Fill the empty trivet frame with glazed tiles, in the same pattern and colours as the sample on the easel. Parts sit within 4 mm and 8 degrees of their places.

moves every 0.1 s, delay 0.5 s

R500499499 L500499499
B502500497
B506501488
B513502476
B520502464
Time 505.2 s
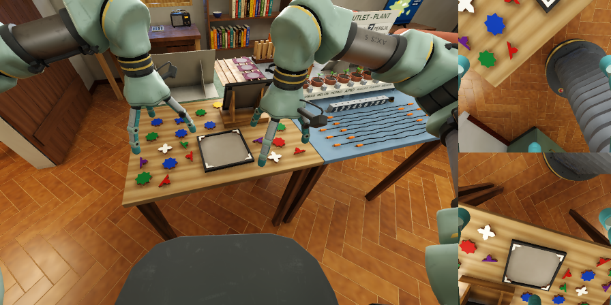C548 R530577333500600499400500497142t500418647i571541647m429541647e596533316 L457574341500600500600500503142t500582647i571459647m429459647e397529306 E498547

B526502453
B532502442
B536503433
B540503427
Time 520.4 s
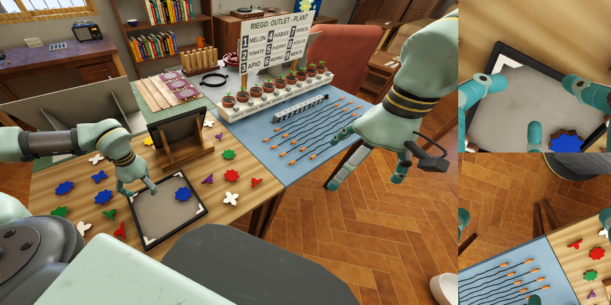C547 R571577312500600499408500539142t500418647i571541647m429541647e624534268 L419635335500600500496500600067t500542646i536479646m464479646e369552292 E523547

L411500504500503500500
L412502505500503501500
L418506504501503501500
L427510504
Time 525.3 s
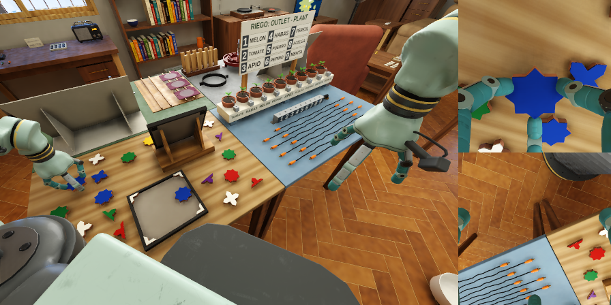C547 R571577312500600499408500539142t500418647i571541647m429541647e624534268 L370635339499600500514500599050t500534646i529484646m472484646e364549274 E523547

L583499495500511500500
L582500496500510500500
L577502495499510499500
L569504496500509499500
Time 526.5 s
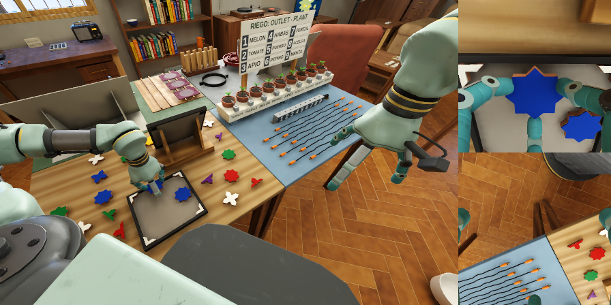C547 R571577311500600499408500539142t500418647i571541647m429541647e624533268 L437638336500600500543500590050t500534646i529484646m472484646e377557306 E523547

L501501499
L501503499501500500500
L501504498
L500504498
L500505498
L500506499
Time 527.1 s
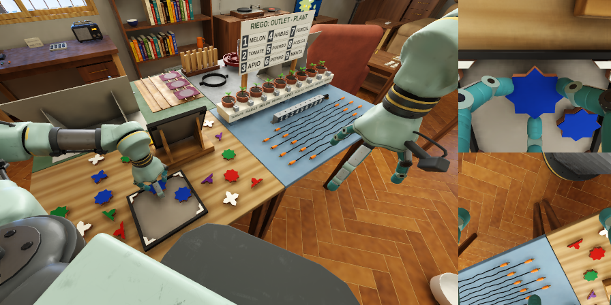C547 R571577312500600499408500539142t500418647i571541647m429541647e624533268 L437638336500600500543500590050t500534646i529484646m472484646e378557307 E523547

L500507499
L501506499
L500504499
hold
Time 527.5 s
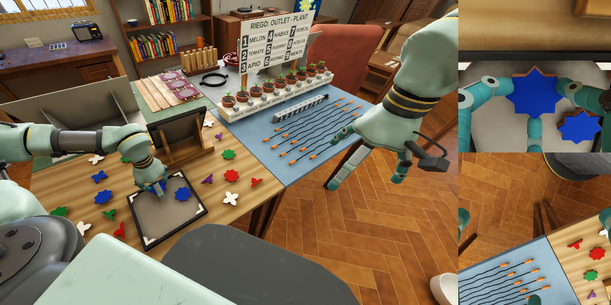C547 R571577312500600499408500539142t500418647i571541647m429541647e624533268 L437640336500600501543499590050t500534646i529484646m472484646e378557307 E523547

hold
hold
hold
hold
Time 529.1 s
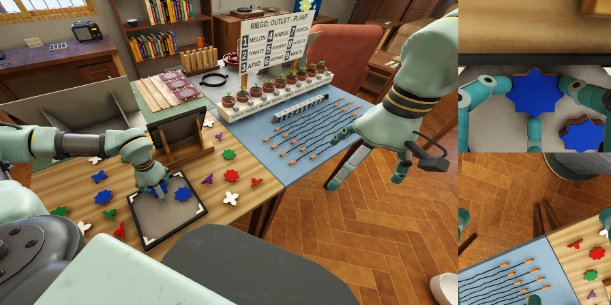C547 R571577312500600499408500539142t500418647i571541647m429541647e624533268 L437642336500600501543499590062t500540647i534481647m467481647e378558307 E523547

L441493549500463500500
L441496553500461500500
L442499555500461500500
L444501556500463500500
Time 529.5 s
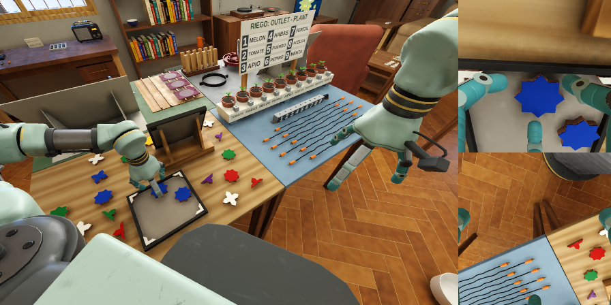C547 R571577312500600499408500539142t500418647i571541647m429541647e623533268 L430637341500600501533499594067t500542647i536479647m464479647e374555302 E523547

L448506553500467501500
L455510547501472501500
L466514536501479501500e520508528
L477515524501486501500
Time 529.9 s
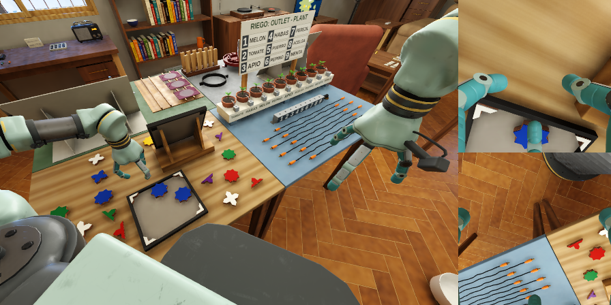C547 R571577312500600499408500539142t500418647i571541647m429541647e624533268 L412635356500600500493500600067t500542647i536479647m464479647e374555301 E523547

L487511513
hold
L498501501
hold
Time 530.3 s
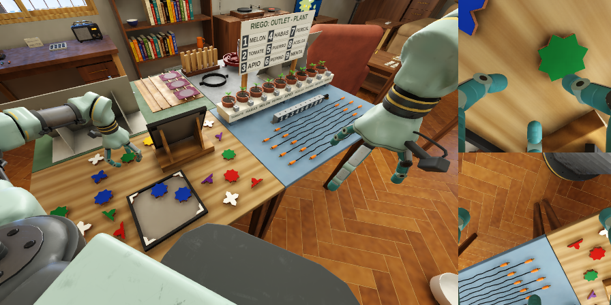C547 R571577311500600499408500539142t500418647i571541647m429541647e624533267 L396638373500600499458501591067t500542647i536479647m464479647e380557309 E523547

hold
hold
L501504499t500495500i496502500m504503500
L501509498
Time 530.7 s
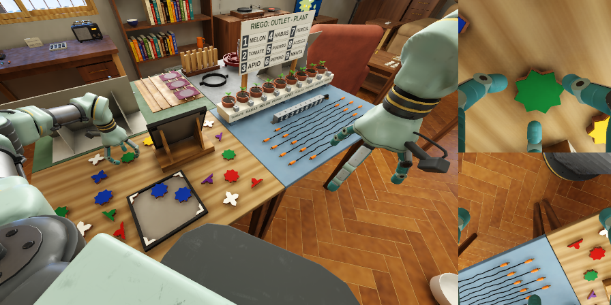C547 R571577311500600499408500539142t500418647i571541647m429541647e624534267 L391642378500600499450500587067t500542647i536479647m464479647e382558312 E523547

L501510498500499500500t500495500i496502500
Lt500495500i496502500m504502500
Lt500495500i496502500m505502500
L501499499t500495500i496502500
Lt500499500i496502500m501501500
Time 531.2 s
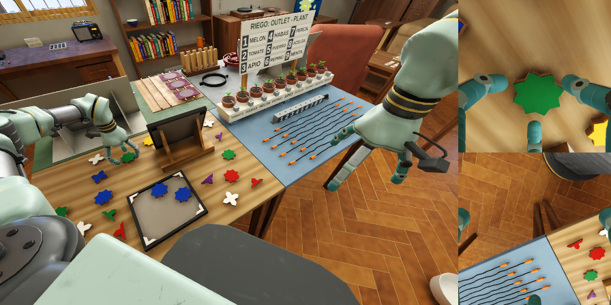C547 R571577311500600499408500539142t500418647i571541647m429541647e624534267 L391643378500600500450500587061t500538647i534481647m466481647e382559313 E523547

Lt500497499i497502499m503502499
Lt500494498i493504498m507505498
Lt500490497i489506496m511507496
Lm512507496
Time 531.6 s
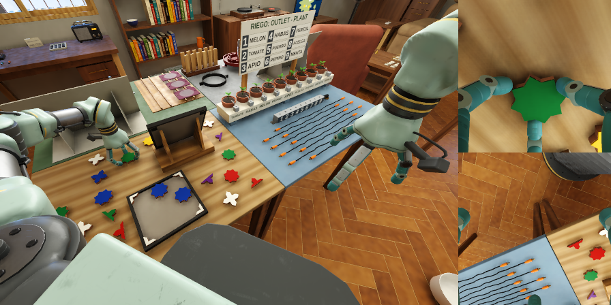C547 R571577311500600499408500539142t500418647i571541647m429541647e624534267 L391645378500600500449500586053t500534647i530483647m470482647e383560313 E523547

Li489506496
L502493497
L504484494
L511476487i490506497
L520473476
L532475464500498500500
L542481455500497500500
L550487450500495500500
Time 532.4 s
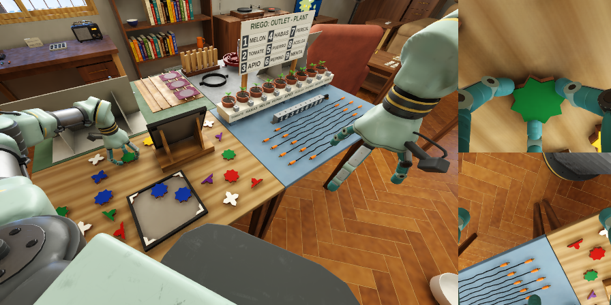C547 R571577311500600499408500539142t500418647i571541647m429541647e624534267 L392644378500600500449500586050t500533646i529483646m471483646e382559312 E523547

L555493449500493500500
L559496451500491499500
L562498455500489499500
L565499462500487499500
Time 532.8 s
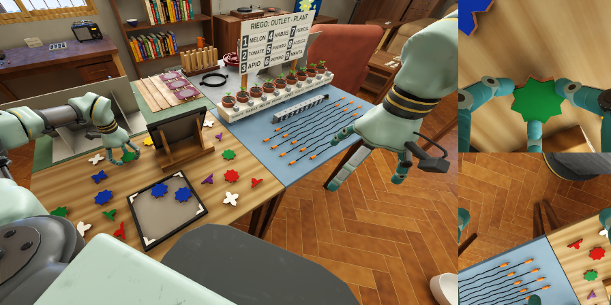C547 R571577311500600499408500539142t500418647i571541647m429541647e624534267 L400637369499600500448500586050t500533646i529483646m471483646e377556305 E523547

L569500469500486499500
L569501478499486500500
L565503486499486500500e531511541
L555505494499489500500
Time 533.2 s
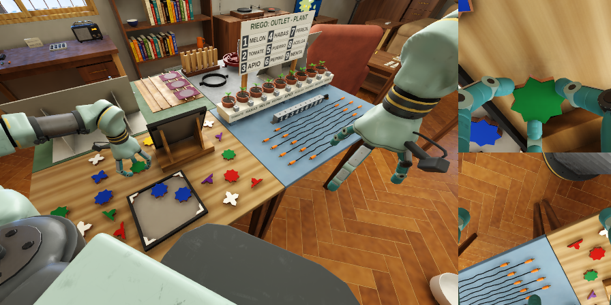C547 R571577312500600499408500539142t500418647i571541647m429541647e624534268 L418635354499600501441499581050t500533646i529483646m471483646e374555302 E523547

L540506499500492499500
L525505500500495499500
L512503500
hold
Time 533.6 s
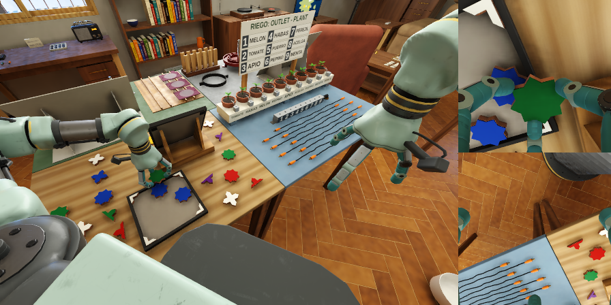C547 R571577312500600499408500539142t500418647i571541647m429541647e624534268 L439636346499600500429499571050t500533646i529483646m471483646e381558311 E523547

hold
hold
L501498499
hold
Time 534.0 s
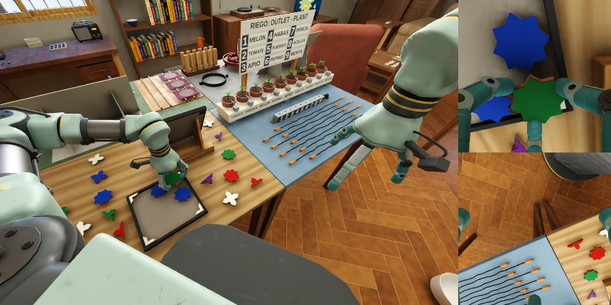C547 R571577311500600499408500539142t500418647i571541647m429541647e623533267 L449638345500600500424500565050t500533646i529483646m471483646e387560318 E523547

L500501499
L500503499
L500505499
L500504499501500501500
L500503498
L500503498
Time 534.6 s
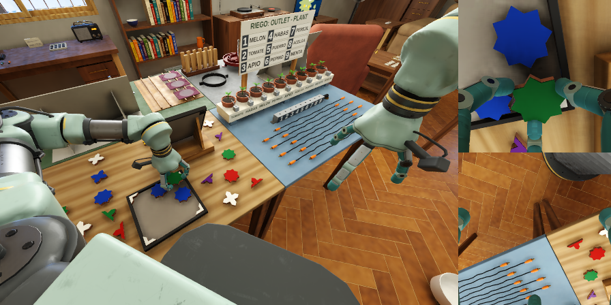C547 R571577311500600499408500539142t500418647i571541647m429541647e623533268 L450638346500600500424500565050t500533646i529483646m471483646e387560318 E523547

hold
hold
hold
L501499499
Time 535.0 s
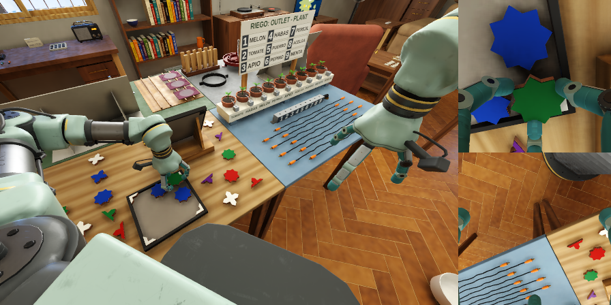C547 R571577311500600499408500539142t500418647i571541647m429541647e624533268 L450640346500600500424500565050t500533646i529483646m471483646e388561319 E523547

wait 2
Lt500495499i495503499m506504499
Lt500501500i499500500m501500500
Lt500502500i501499500m499499500
Lt500503500i502499500m498499500
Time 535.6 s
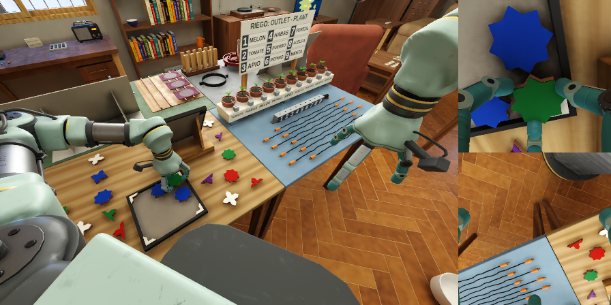C547 R571577311500600499408500539142t500418647i571541647m429541647e624533268 L450641346499600500424499565050t500533646i529483646m471483646e388561319 E523547

Lt500503500i503498500m497498500
L500497499t500507500i506497500m494497500
L496492498t500506500m495497500
L490487498500501500500
L475483497
L459483498500502500500
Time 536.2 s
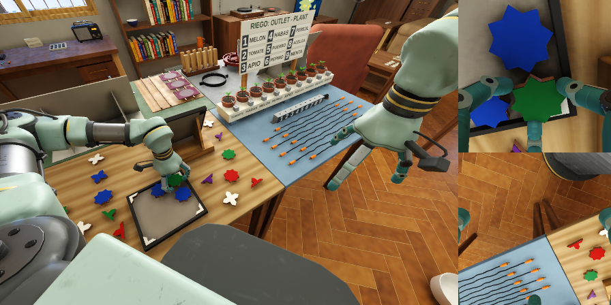C547 R571577311500600499408500539142t500418647i571541647m429541647e624533268 L450641346499600500424499565055t500536647i531482646m469482647e388561319 E523547

L441485502
L430487509
L425489520500499500500
L427490531500496500500
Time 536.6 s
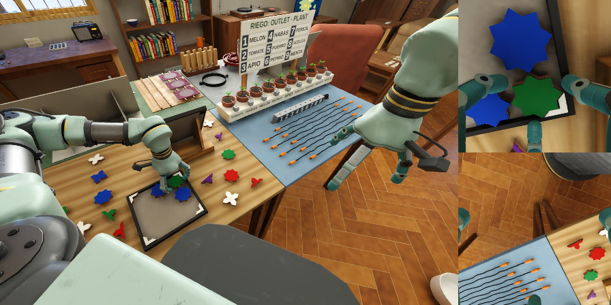C547 R571577311500600499408500539142t500418647i571541647m429541647e623533268 L448639345499600500424499565067t500542647i536480646m464479647e386560316 E523547

L435492545500493500500
L444492556500490500500
L457494566500488500500
L469496573500486501500e531507544
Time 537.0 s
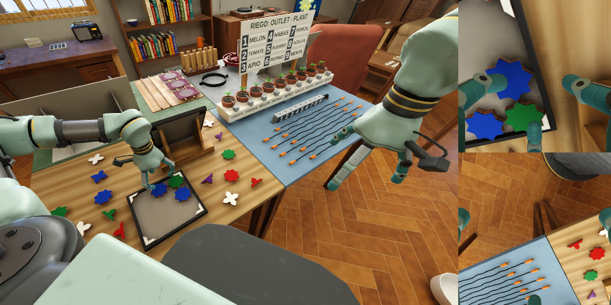C547 R571577311500600499408500539142t500418647i571541647m429541647e624533268 L430634347500600500425500566067t500542647i536479646m464479647e375555304 E523547

L483500576501484501500e543509556
L495504575501483501500
L505510569501484501500
L511515561501485501500
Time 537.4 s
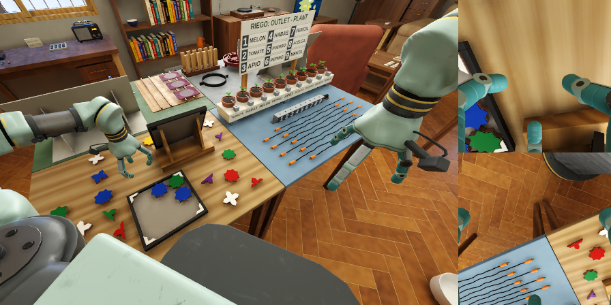C547 R571577312500600499408500539142t500418647i571541647m429541647e624533268 L409632362500600500420500560067t500542647i536479646m464479647e376555304 E523547

L514519549501487501500
L513520536501490501500
L510517522501493501500
hold
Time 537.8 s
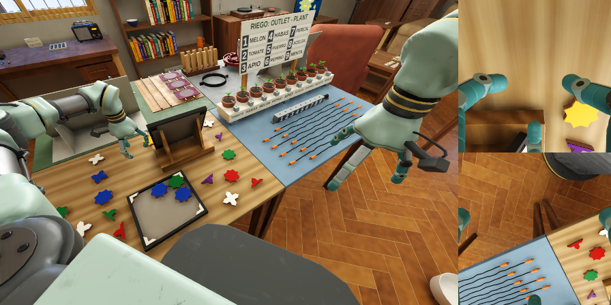C547 R571577311500600499408500539142t500418647i571541647m429541647e624534267 L403633386501600499411501546067t500542647i536479646m464479647e390558321 E523547

L503503503
hold
hold
hold
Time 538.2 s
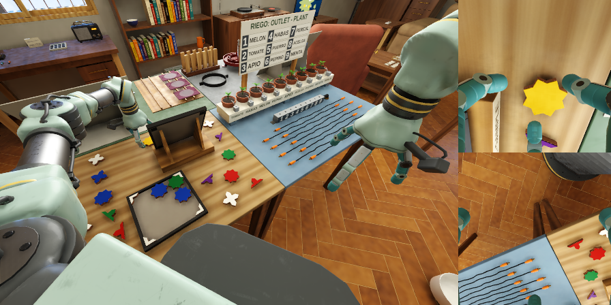C548 R571577311500600499408500539142t500418647i571541647m429541647e624534267 L406640402501600499406501533067t500542647i536479646m464479647e409565334 E523547

hold
hold
L502497497
hold
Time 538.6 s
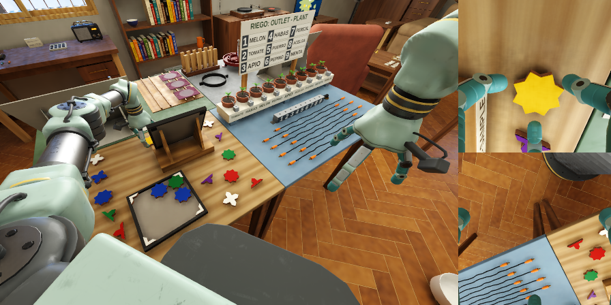C548 R571577311500600499408500539142t500418647i571541647m429541647e624534267 L407642404500600500405500531067t500542647i536479646m464479647e411566335 E523547

L501497496
hold
hold
hold
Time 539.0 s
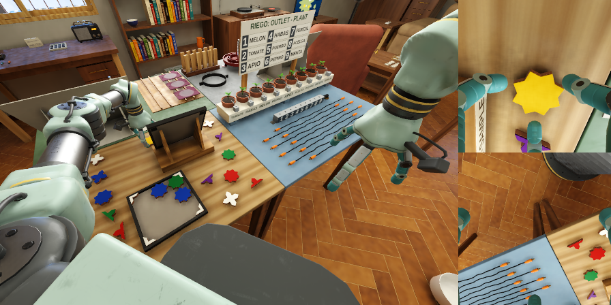C548 R571577311500600499408500539142t500418647i571541647m429541647e624534267 L407642404500600500405500531067t500542647i536479646m464479647e411566335 E523547

hold
L501504498t500495500i496502500m504503500
L501509498
L501510498t500495500i496502500m504503500
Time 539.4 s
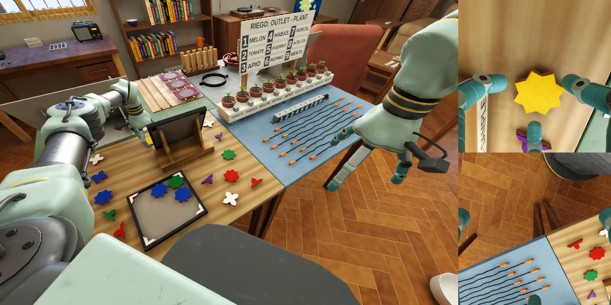C548 R571577311500600499408500539142t500418647i571541647m429541647e624534267 L408642404500600500405500531067t500542647i536479646m464479647e410566335 E523547

L501506498t500495500i496502500m505502500
Lt500495500i496502500m505502500
Lt500495500i496502500m505502500
Lt500499500i496502500m500501500
Lt500498499i498501499m503502499
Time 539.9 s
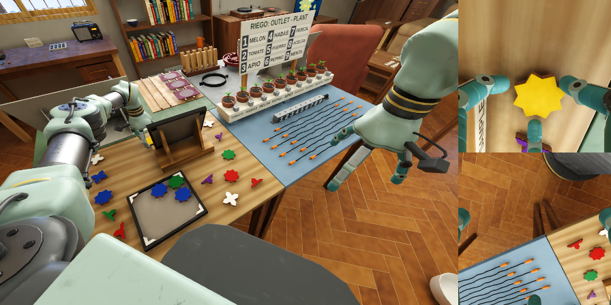C548 R571577311500600499408500539142t500418647i571541647m429541647e624534267 L407644404500600500405500531059t500537647i533481646m467482647e412567335 E523547

Lt500494498i494504498m507505497
Lt500490497i490506497m512507496
Li489506496m512507496
Li489506497
L500492496
L498483494i490506497
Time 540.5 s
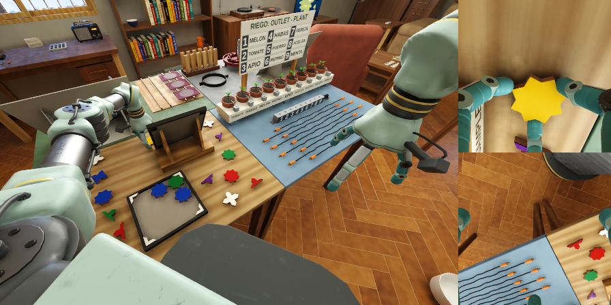C548 R571577311500600499408500539142t500418647i571541647m429541647e624534267 L408645404500600500405500531052t500534646i529483646m471483646e412568335 E523547

L492471486500501500500
L486462474500502500500
L483460459500503500500
L487467447
L495475438
L506485432
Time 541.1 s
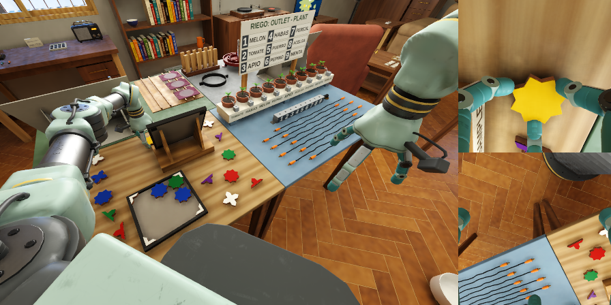C548 R571577311500600499408500539142t500418647i571541647m429541647e624534267 L407643403500600500405500531050t500533646i529483646m471483646e409565334 E523547

L516492428
L525499426499501499500
L532503426499502499500
L538506428499504499500
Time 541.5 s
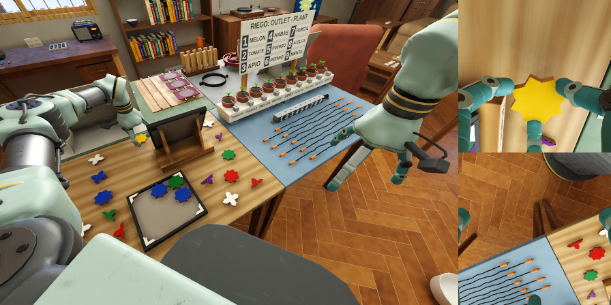C548 R571577311500600499408500539142t500418647i571541647m429541647e624534267 L402632391499600500406499534050t500533646i529483646m471483646e389557320 E523547

L543507431499505499500
L547507434499507499500
L550507436499509499500
L552507438500512500500
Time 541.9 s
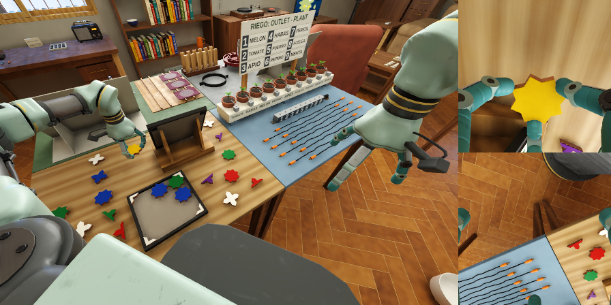C547 R571577311500600499408500539142t500418647i571541647m429541647e624534267 L407630369499600501406499534050t500533646i529483646m471483646e376555305 E523547

L554508441500515500500
L553508448500517500500
L550508456499518499500
L539508467499516499500e518511527
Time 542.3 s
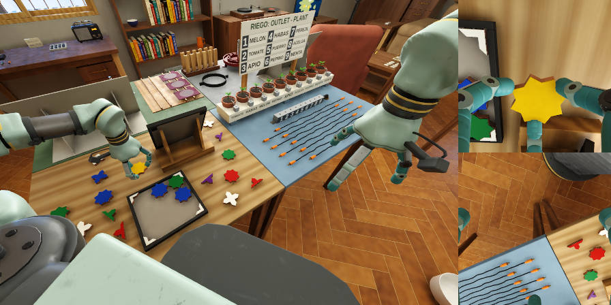C547 R571577312500600499408500539142t500418647i571541647m429541647e624534268 L420632348500600500408500540050t500533646i529483646m471483646e373554299 E523547

L528507477499512499500
L516505487500507500500
hold
hold
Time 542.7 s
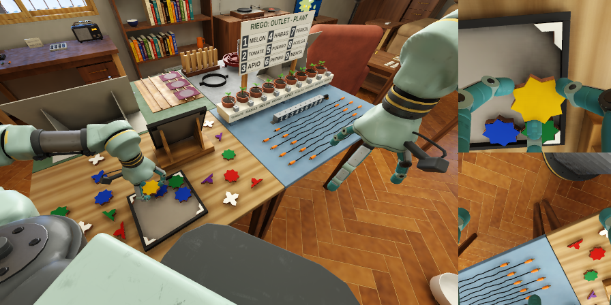C547 R571577312500600499408500539142t500418647i571541647m429541647e624534268 L437635330499600501416499554050t500533646i529483646m471483646e376557304 E523547

hold
hold
hold
hold
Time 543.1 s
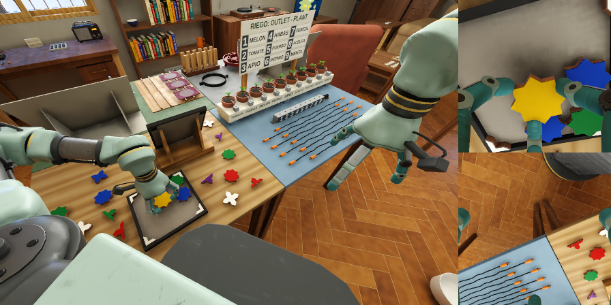C547 R571577312500600499408500539142t500418647i571541647m429541647e623533268 L445638322500600500424500564050t500533646i529483646m471483646e380559309 E523547

L500499500
L499499501
hold
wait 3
L501501498500501500500
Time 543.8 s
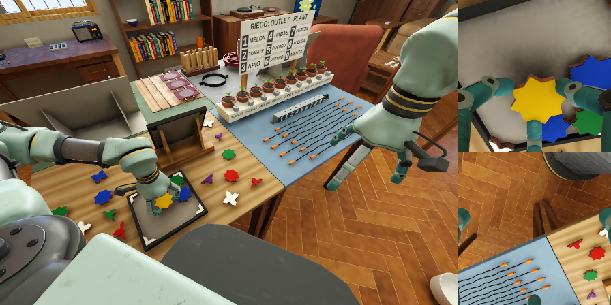C547 R571577312500600499408500539142t500418647i571541647m429541647e624533268 L446638322500600500424500565050t500533646i529483646m471483646e380559310 E523547

L501503498
L501504498
L500504499
L500504499
L500506499
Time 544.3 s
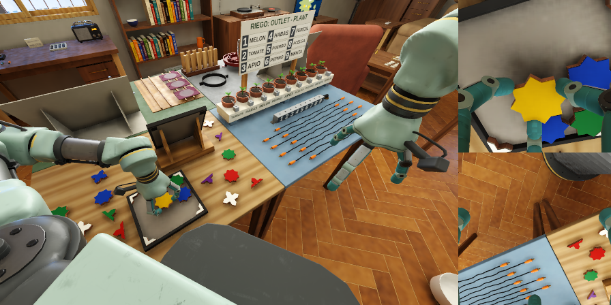C547 R571577312500600499408500539142t500418647i571541647m429541647e624533268 L445638323500600500424500565050t500533646i529483646m471483646e380559309 E523547

L501507498
L501507498
hold
Lm510507497
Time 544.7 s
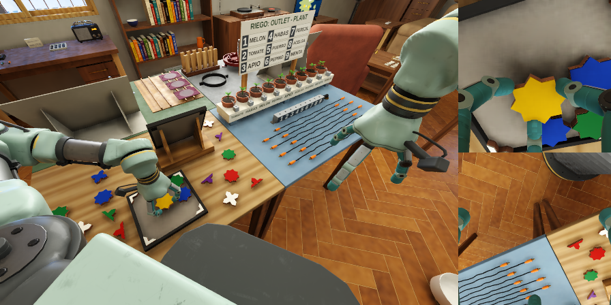C547 R571577312500600499408500539142t500418647i571541647m429541647e624533268 L445640323500600500424500565050t500533646i529483646m471483646e380559310 E523547

hold
hold
L500499499t500495499i495503499m505504499
Lt500499500i500500501m501500500
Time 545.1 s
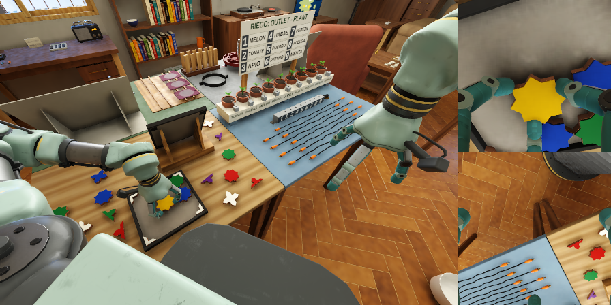C547 R571577312500600499408500539142t500418647i571541647m429541647e624533268 L445643323500600500424500565050t500533646i529483646m471483646e380560310 E523547

Lt500502500i501499500m499499500
Lt500503500i502499500m498499500
L501498499t500504500i503498500m497498500
L500497499t500506500i506497500m494497500
L498491501
L492484504500499500500t500504500
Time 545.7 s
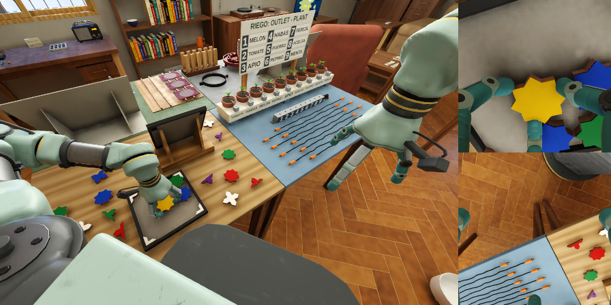C547 R571577312500600499408500539142t500418647i571541647m429541647e624533268 L445643323500600500424500565052t500534647i530483647m471483647e380561310 E523547

L480480511500497500500
L465479520500495500500t500504500
L450484531501494500500t500507501
L439488536500493500500t500502500
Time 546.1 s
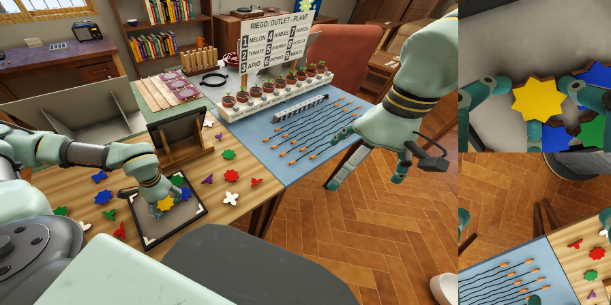C547 R571577312500600499408500539142t500418647i571541647m429541647e624533268 L445643323500600500424500565062t500539647i534481647m467481647e380560310 E523547

L433493539500492500500
L431495540501491500500t500499500
L431497540501491500500
L431498541501491501500
